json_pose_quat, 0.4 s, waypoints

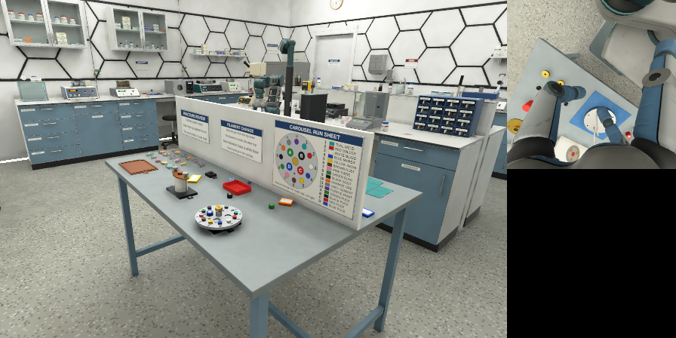R 134 268 1027, 1 0 -100, -99 14 -1, 34, tips 0 -27 157, 124 0 138, 0 27 157, -124 0 138. Base. Camera -1579 1695 1407, 73 -59 -33, -62 -78 2
{"arm": {"position": [0.134, 0.268, 1.027], "rotation": [0.002, -0.658, 0.753, -0.003], "gripper": 0.034, "thumb": [0.000, -0.027, 0.157], "index": [0.124, 0.000, 0.138], "middle": [0.000, 0.027, 0.157], "ring": [-0.124, 0.000, 0.138]}, "base": [0.000, 0.000, 0.000]}

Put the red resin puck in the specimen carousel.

{"arm": {"position": [-0.009, 0.324, 1.027], "rotation": [-0.002, -0.721, 0.693, 0.002], "index": [0.124, 0.000, 0.139], "ring": [-0.123, 0.000, 0.138]}, "base": [0.000, 0.000, -0.001]}
